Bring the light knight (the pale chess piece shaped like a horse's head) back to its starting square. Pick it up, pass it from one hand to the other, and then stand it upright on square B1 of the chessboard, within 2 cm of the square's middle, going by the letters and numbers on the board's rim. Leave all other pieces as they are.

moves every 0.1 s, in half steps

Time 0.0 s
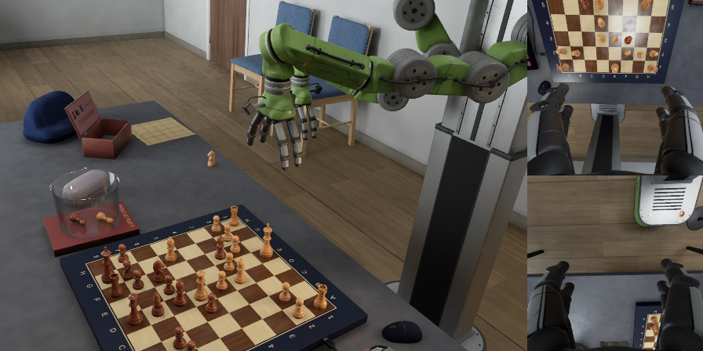C528 R537655636500600500555500417126t518426647i518574647m482574647r482426647e609616622 L514623520500600500445500583126t518574647i518426647m482426647r482574647e590574529

R502498499 L504498499
R493500504499502502500t500506500i500494500m500494500r500506500
R476506510499504504500t500512500i500489500m500489500r500511500e478502504
R453512518496506507500t500511500i500489500m500489500r500511500e462500510
R430518528495510511500t500509499i500489499m500489499r500511499e446508516 Le498496499
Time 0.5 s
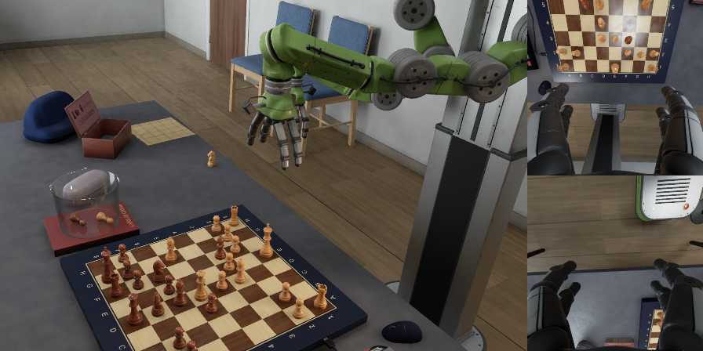C528 R529658639497600498552500415109t518438647i518562647m482562647r482438647e605616623 L514623519500600500445500583126t518574647i518426647m482426647r482574647e590574529

R411522535496514513500t500506500i500489500m500489500r500511500
R402524537496514515500t500505500i500489500m500489500r500511500
R398524537494514515500t500505500i500488500m500488500r500512500
R400524538493516517500t500507500i500489500m500489500r500511500
R400522538495516517500t500508500i500489500m500489500r500511500
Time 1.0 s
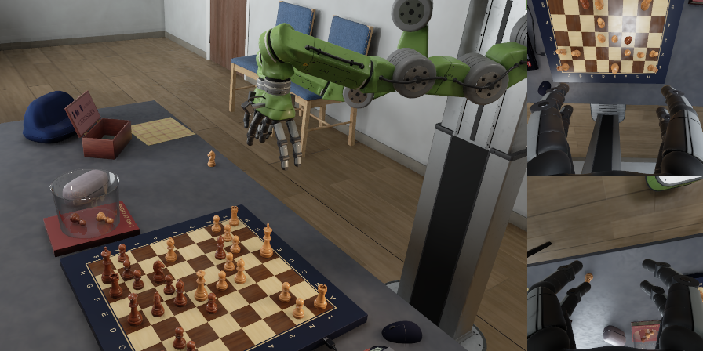C528 R501665649485599493540500408082t518447647i518546647m482546647r482454647e585618630 L514623520500600500445500583126t518574647i518426647m482426647r482574647e590574529

R400524538497516518500t500509500i500488500m500488500r500512500
R400526536495516517500t500509500i500488500m500488500r500512500
R405528535495514517500t500509500i500495500m500495500r500505500
R421534529498512516500t500509500i500495500m500495500r500505500
R446542522499510512500t500510500
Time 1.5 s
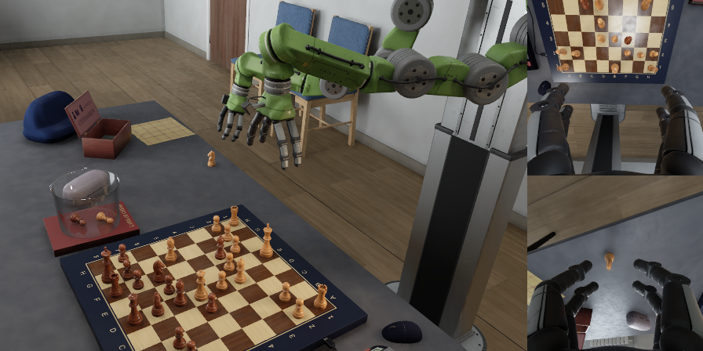C528 R476674658473596491529499404057t518461647i518534647m482534647r482466647e567614637 L514623520500600500445500583126t518574647i518426647m482426647r482574647e590574529

R471542513t500504499i500491498m500491498r500509498
R490534505t500516497i500474493m500474493r500526493
R500520500t500501500i500499500m500499500r500501500
R502506499t500500501i500507502m500507502r500493502
hold
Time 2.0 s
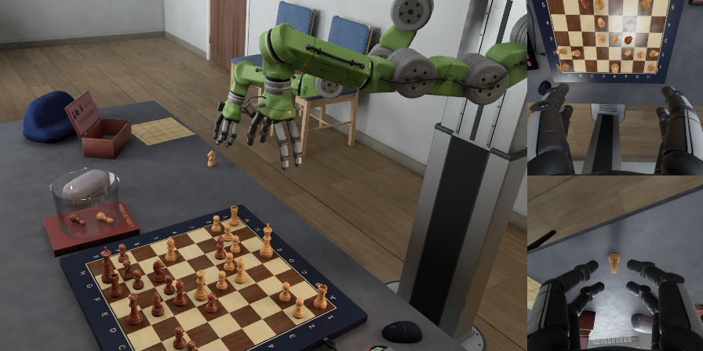C528 R473681660471595492527500404043t518468646i518528646m482528646r482472646e564614639 L514623519500600500445500583126t518574647i518426647m482426647r482574647e590574529

hold
Ri500503500m500503500
hold
R504498499
R507496498
hold
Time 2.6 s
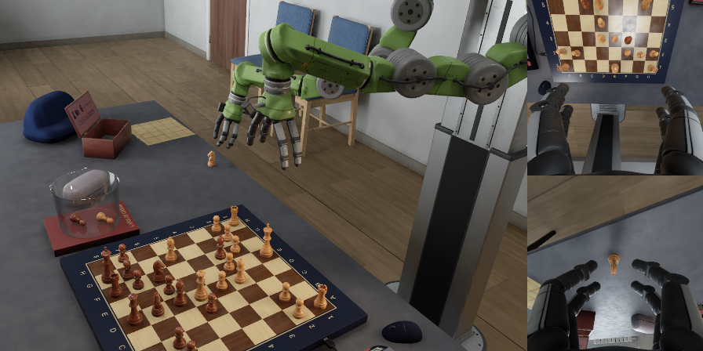C528 R474681660471595492527500404049t518468647i518532647m482532647r482469647e565615638 L514623520500600500445500583126t518574647i518426647m482426647r482574647e590574529

hold
R502496501
hold
R502500501t500504500i500497500m500497500r500504500
R498508499499502502500t500505500i500495500m500495500r500505500
R494518498t500505500i500495500m500495500r500505500
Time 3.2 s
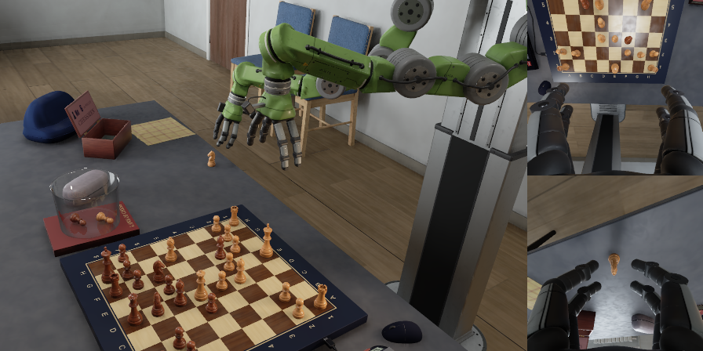C528 R473682660470595492527500404044t518471647i518530647m482530647r482471647e565615639 L514623520500600500445500583126t518574647i518426647m482426647r482574647e590574529

R490530497500504500500t500505500i500495500m500495500r500506500
R487540496500504500500t500505500i500495500m500495500r500506500
R487538496t500505500i500495500m500495500r500506500
R490532497t500505500i500495500m500495500r500506500
R494522498t500505500i500495500m500495500r500506500
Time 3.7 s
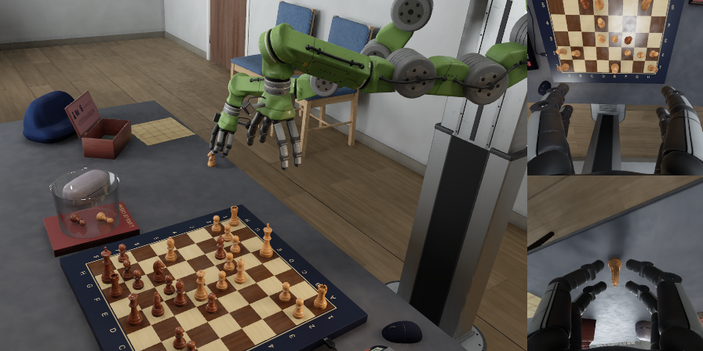C528 R470691659470595492525500403030t518477647i518524647m482524647r482478647e559613640 L514623520500600500445500583126t518574647i518426647m482426647r482574647e590574529

R499512498t500505500i500495500m500495500r500506500
Rt500505500i500495500m500495500r500506500
Rt500505500i500495500m500495500r500506500
Rt500505500i500495500m500495500r500506500
Rt500505500i500495500m500495500r500506500
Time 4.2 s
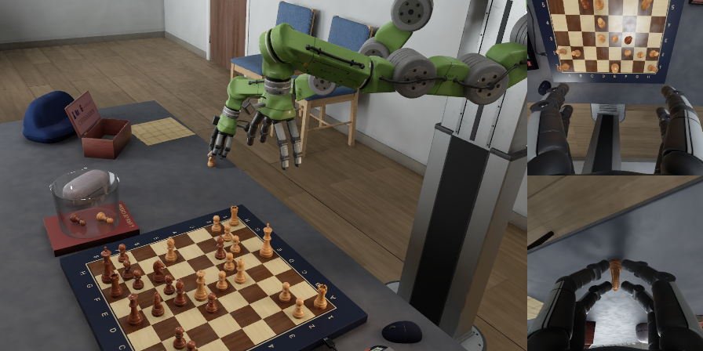C528 R469694659470595492525500403015t518485647i518517647m482517647r482487647e558612640 L514623520500600500445500583126t518574647i518426647m482426647r482574647e590574529

Rt500505500i500495500m500495500r500506500
Rt500505500i500495500m500498500r500501500
R504498499t500505500i500495500m500500499r500501499
Rt500505500i500495500m500500499
Rt500504500i500495500
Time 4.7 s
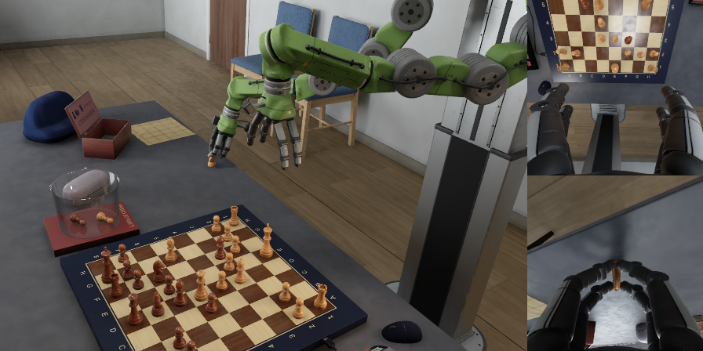C528 R469694659470595492525500403000t518494647i518509647m482515647r482490647e558612640 L514623520500600500445500583126t518574647i518426647m482426647r482574647e590574529

Rt500502499i500496498m500495499r500505498
Rt500509495i500487493m500485494r500516493
Ri500486493m500484494
Rt500502499i500497498m500495498r500506498
Rt500501499r500505498
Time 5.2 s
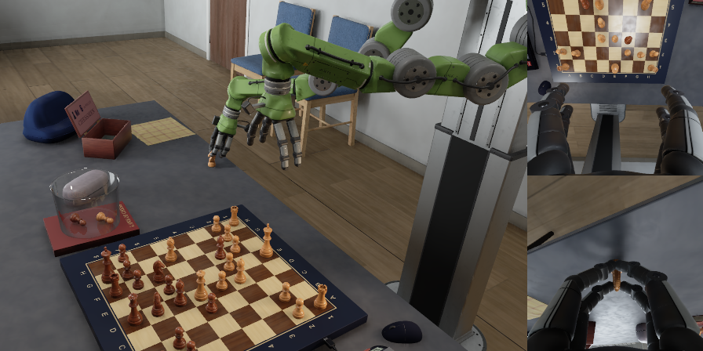C528 R469694659470595492525500403000t518495646i518507646m482514646r482491647e558612640 L514623520500600500445500583126t518574647i518426647m482426647r482574647e590574529

R502494499t500501499i500498499 L506500502499500502500t500497500i500504500m500504500r500496500
R502482499500502500500 L509506505496500505500t500491500i500509500m500509500r500491500
R505470495500504500500 L516514509495502511500t500488500i500512500m500512500r500488500
R514460479497514497500 L525524515491502516500i500507500m500507500r500493500
R523456457495528495500 L531532521488502521500t500492502i500514503m500514503r500486503
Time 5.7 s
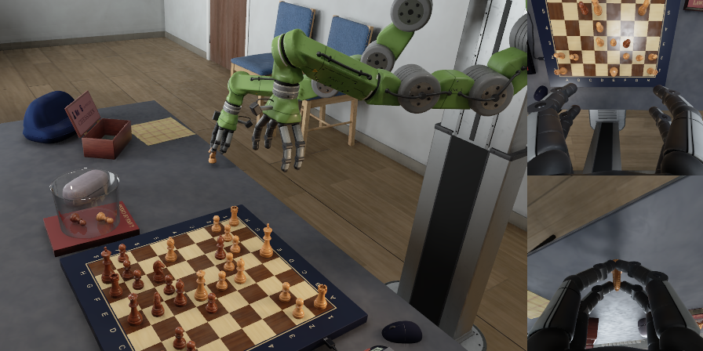C528 R470687656471595493517498401000t518494646i518507646m482514646r482491647e561614638 L517627522490599495446499584108t518562647i518438647m482438647r482562647e596584531

R532464430495546490500 L535536524485502525500t500504500i500501500m500501500r500499500
R541476408492560485500 L534540526484504527500t500501499i500501499m500501499r500499499
R546484397488566482500 L532542526484504529500t500500499
R548486391488570482500i500497499 L532544526484502529500t500493501i500509501m500509501r500491501
R548488389490574483500t500503499i500496499 L534542526484502527500t500477501i500532500m500532500r500468500
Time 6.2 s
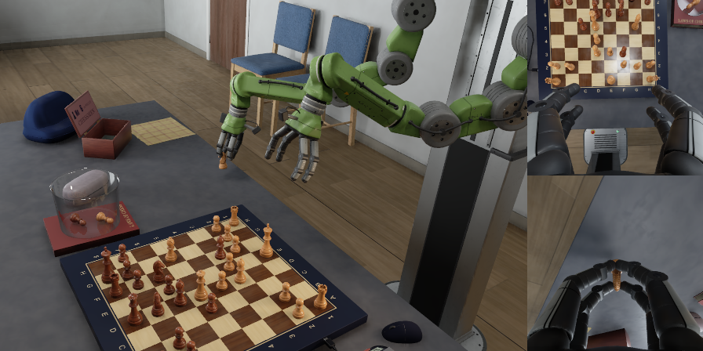C528 R481682631482598500460492409000t518494646i518507646m482514646r482491647e570616626 L525638529465592481448498585098t518558648i518445648m482445648r482555648e616608539

R548490391490574483500 L534542526484504527500t500500499i500498500m500498500r500502500
R548490391494574486500 L534542526484504529500
R548488391498574487500 L534542526484502529500
R550488391499574487500e499488458 L532542526484502527500e546528507
R548490391501576488500e494484457 L532544526484502527500t500501500
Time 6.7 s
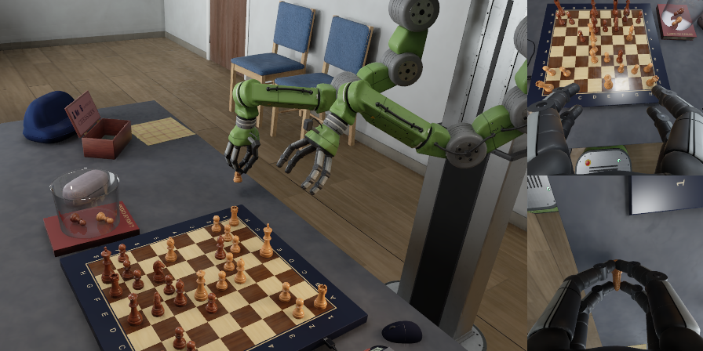C528 R494679602495600505410498456000t518494646i518507646m482514646r482491647e573614614 L532649536444577469451498587103t518560646i518441647m482441647r482559647e638623543

R548490391502576486500e488474455 L532544526483504530500
R547490393502574486500e484468454 L534544526483504530500
R548488391505576489500t500502499i500497498e483466451 L534544526484504529500
R548488391509574490500e484466448 L532544526484504529500e539514494
R548486391510574493500 L531544523484502529500
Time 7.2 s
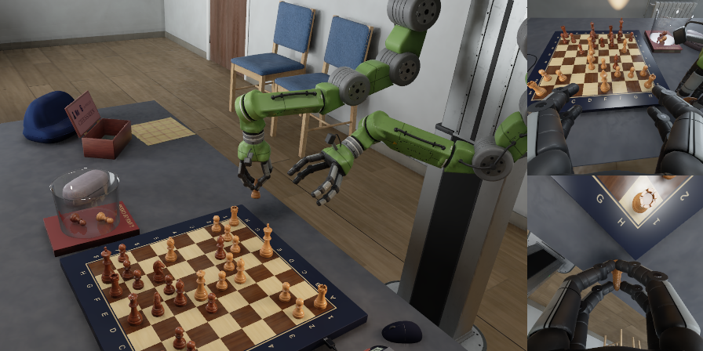C528 R506676573510599510403507524000t518494646i518507646m482514646r482491647e570606602 L540660543425553461454499589104t518560646i518440647m482440647r482560647e658631542

R548488391512574493500 L529542523486504527500
R550490391517574492500 L518538516488504521500
R547488393516572494500 L504532507491502516500
R546488399516568494500 L490524499495502511500
R540488410514562496500i500496499e484496441 L481516493e493500502
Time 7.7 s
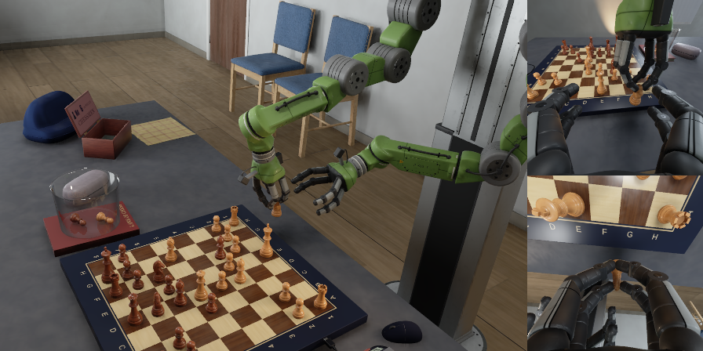C528 R518674547522596514435504576000t518494646i518507646m482514646r482491647e563593583 L541668545417538459456500590104t518560646i518440647m482440647r482560647e663633540

R530490432509548496500 L484510491
R523494457507532498500 L490506493
R512494479502516499500
hold
L501498502
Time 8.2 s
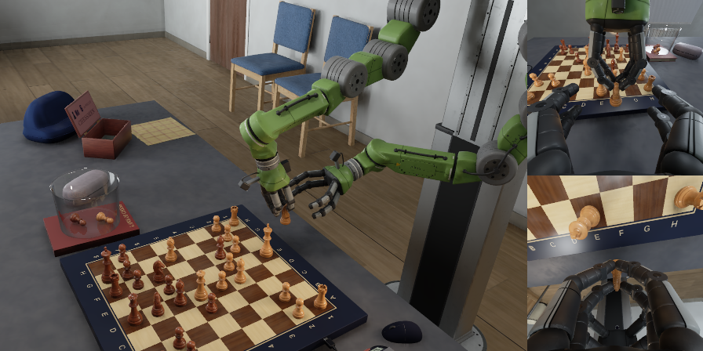C528 R523673536528595514456500590000t518494646i518507646m482514646r482491647e561592576 L539670543417538459456500590104t518560646i518440647m482440647r482560647e662633541

hold
hold
hold
hold
R501498502 L504496501
hold
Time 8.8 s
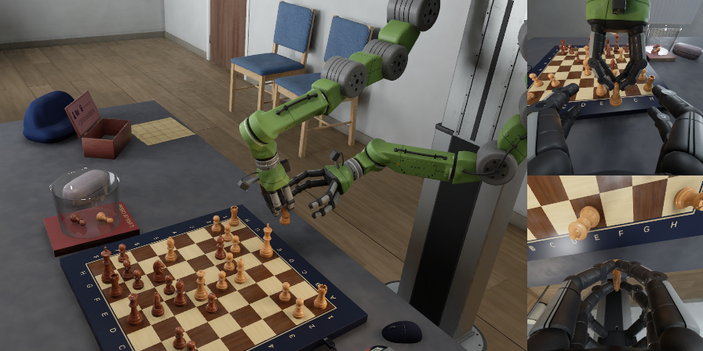C528 R522673536528595513456500590000t518494646i518507646m482514646r482491647e561592576 L539669544417538459456499590104t518560646i518440647m482440647r482560647e661633541

hold
L500500500
L493504496
L482508491498500501500
L468512487
L459516482
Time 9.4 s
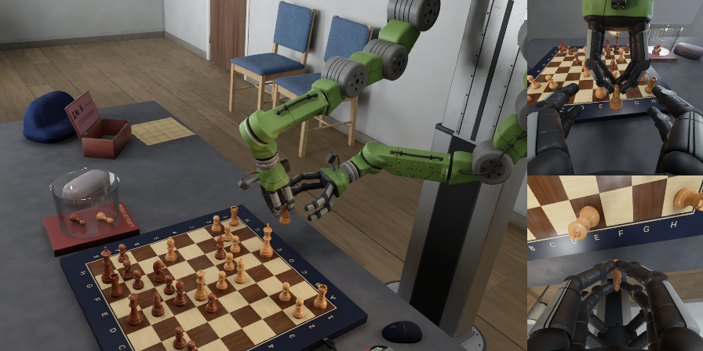C528 R523673536528595513456500590000t518494646i518507646m482514646r482491647e561592577 L534671542417537459456500590104t518560646i518440647m482440647r482560647e658633542

L459516482
L467514484
L478510490
L488506492
L495500496
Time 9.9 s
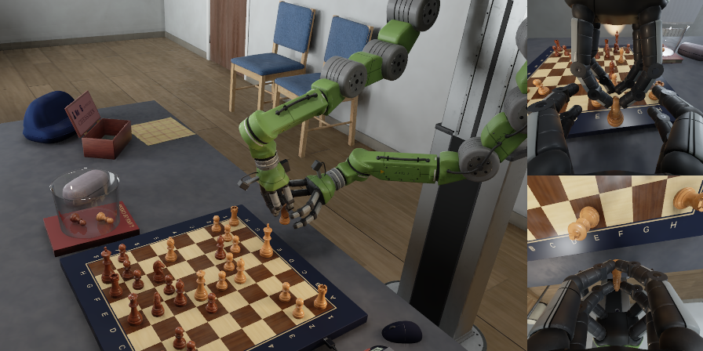C528 R522673536528595513456500590000t518494646i518507646m482514646r482491647e561592577 L526675538417537459456500590104t518560646i518440647m482440647r482560647e650633544

Ri500497498
hold
hold
Ri500497499 Lm500513501r500487501
Ri500496499 Lm500515502r500485502
Lm500515501r500485501
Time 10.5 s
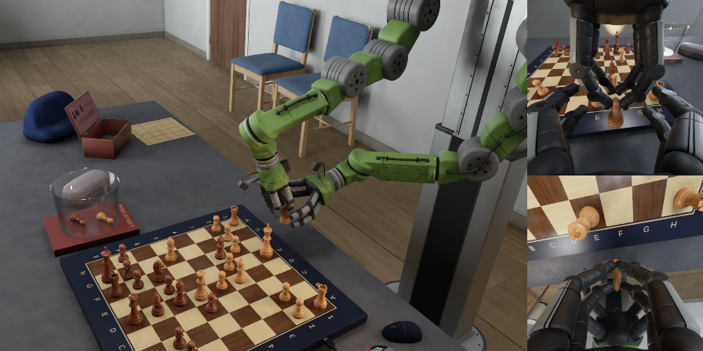C528 R522673536528595513456500590000t518494646i518507646m482514646r482491647e561592577 L526675538417537459456500590104t518560646i518440647m482451648r482549648e650633544

Lm500514500r500486500
Lm500514499r500486499
Lm500514499r500486499
Lm500514498r500486498
Lm500514497r500486497
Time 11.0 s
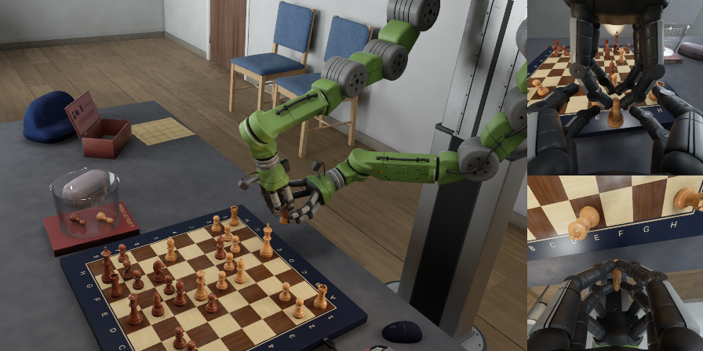C528 R522673536528595513456500590000t518494646i518507646m482514646r482491647e561592577 L526675538417537459456500590104t518560646i518440647m482471647r482529647e650633544

Lm500514497r500486497
Lm500512497r500488497
Lm500511498r500489498
Lm500510498r500490498
Lm500510498r500490498
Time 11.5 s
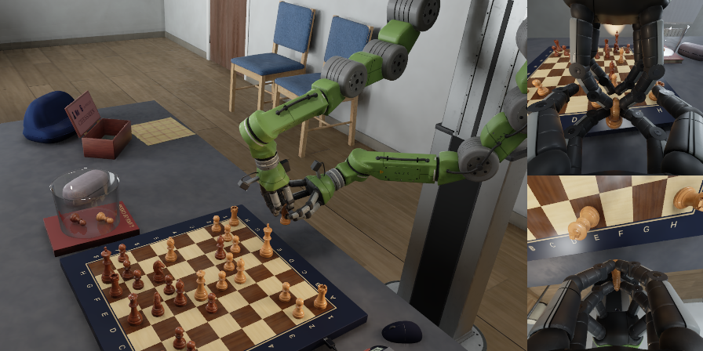C528 R522673536528595513456500590000t518494646i518507646m482514646r482491647e561592577 L526675538417537459456500590104t518560646i518440647m482487644r482514644e650633544

Lm500510497r500490497
Lm500510496r500490496
Lr500490496
hold
Ri500497499
Rt500497500i500502500m500498499r500501499
Rt500487501i500511501m500506500r500491500
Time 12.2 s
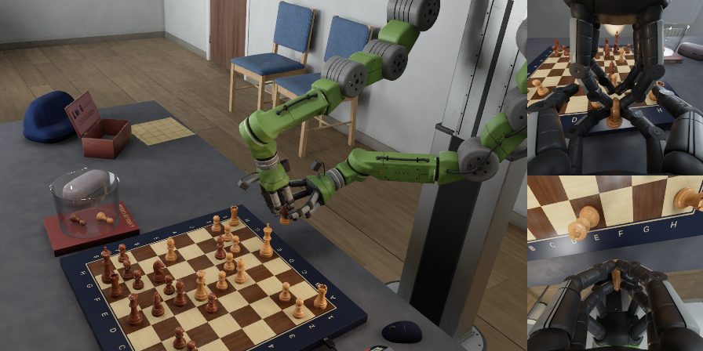C528 R522673536528595513456500590000t518494646i518508646m482514646r482491647e561592577 L526675538417537459456500590104t518560646i518440647m482488644r482513644e650633544

Rt500481500i500517500m500511500r500484500
Rt500484500i500517500m500512500r500484500
Rt500491500i500511500
Rm500504500
hold
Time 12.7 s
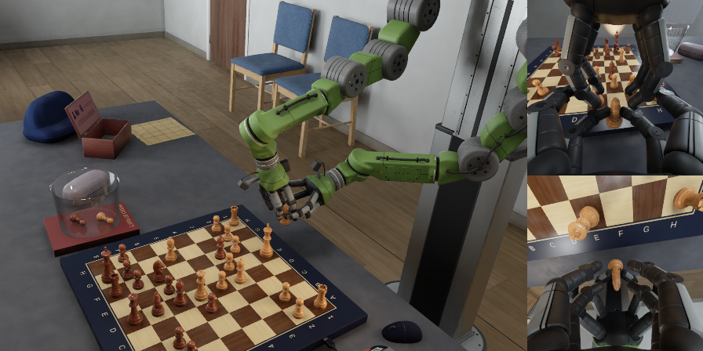C528 R522673536528595513456500590035t518474647i518526646m482526646r482474646e561592577 L526675538417537459456500590104t518560646i518440647m482488644r482513644e650633544

hold
R502494501
R500488500e498500499
R491474502e494498498 L504498501
R480460505e488496499 L508498502e500502500
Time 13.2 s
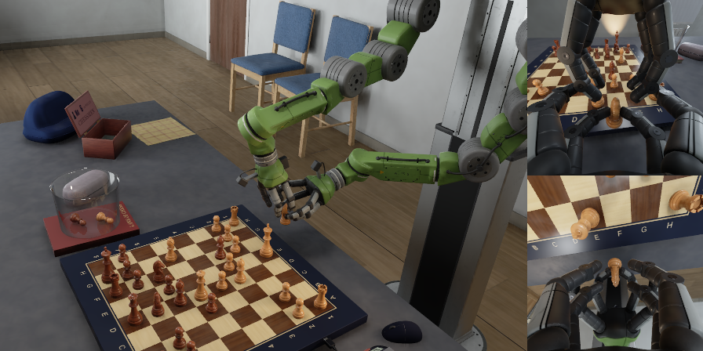C528 R521671536528595513456500590036t518474647i518526646m482526646r482474646e561592577 L526675538417537459456500590104t518560646i518440647m482488644r482513644e650633544

R460454516e473486501 L521498508e513496498
R444456528e460474503 L534500512e526498495
R442468535 L544498500500498500500e536504491
R448480537 L548496478500494500500e539506488
R468490526 L540494447500490500500e535504487
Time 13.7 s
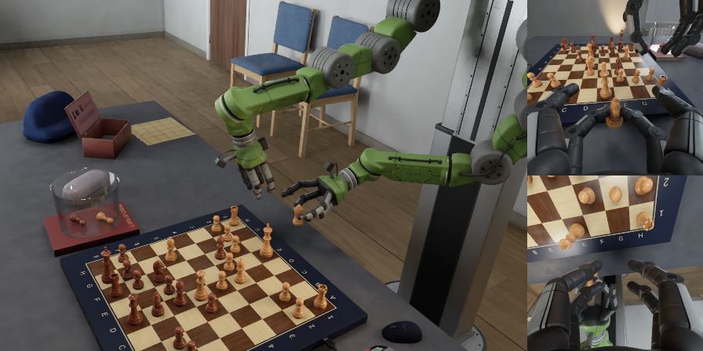C528 R506661544528595513456501590036t518474647i518526646m482526646r482474646e552587578 L536674536418537457454500589104t518560646i518440647m482488644r482513644e658634542

R487494511 L530496417500484500500
L525496399500482500500
L523494392499482502500
L520498393499486502500
L518502399498488499500
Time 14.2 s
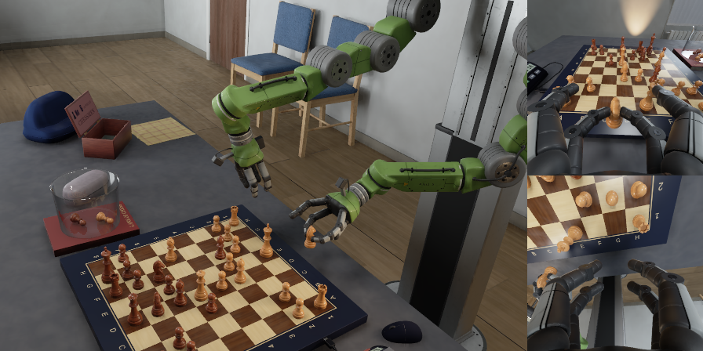C528 R505661544528595513456500590036t518474647i518526646m482526646r482474646e551586579 L541674508425538446442500581104t518560646i518440647m482488644r482513644e664634539

L516504409498490499500
L513504418
L510504436
L508502459500498500500
L506500479
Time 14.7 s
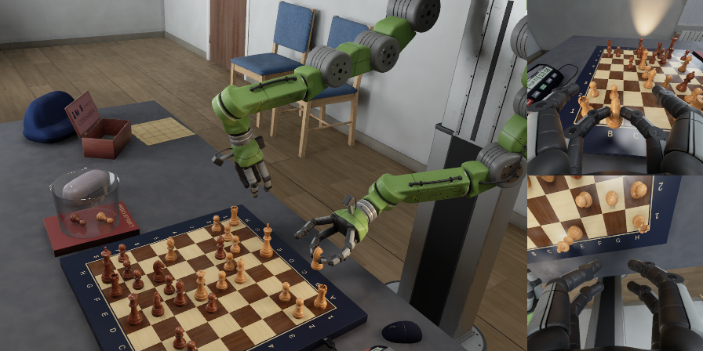C528 R505661544528595513456500590036t518474647i518526646m482526646r482474646e551586579 L544675491427538443439500579104t518560646i518440647m482488644r482513644e664633538

R503498503
L502498501
hold
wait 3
R506496502
hold
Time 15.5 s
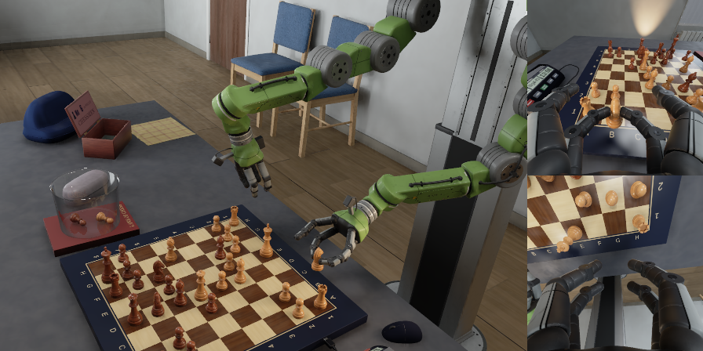C528 R505661544528595513456500590036t518474647i518526646m482526646r482474646e551586579 L544675490427538443439500579104t518560646i518440647m482488644r482513644e664633538

hold
hold
Lt500478501i500512501
Lt500474501i500515502
Lt500476500i500515501
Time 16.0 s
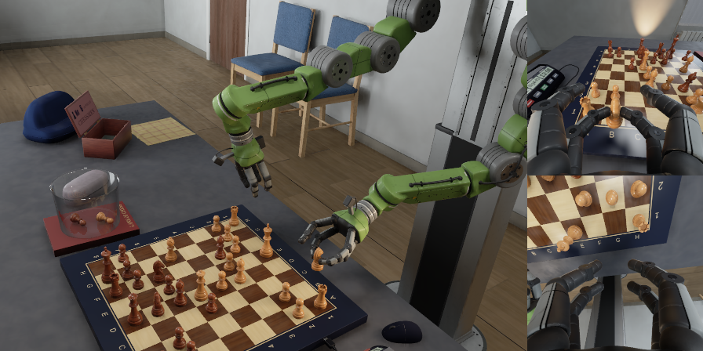C528 R506661544528595513456500590036t518474647i518526646m482526646r482474646e551586579 L544675490427538443439500579072t518539648i518451648m482488644r482513644e664633538

Lt500481499i500514500
Lt500483499i500514499
Li500514499
Li500513499
Li500511499
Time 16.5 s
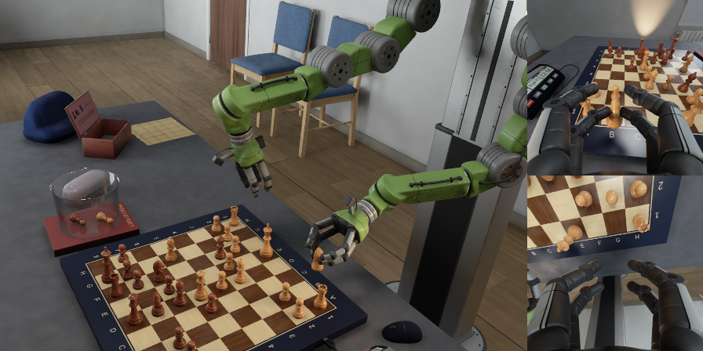C528 R506661544528595513456500590036t518474647i518526646m482526646r482474646e551586579 L544675490427538443439500579033t518520646i518470647m482488644r482513644e664633538

hold
hold
hold
L495506496
L486514490499498502500
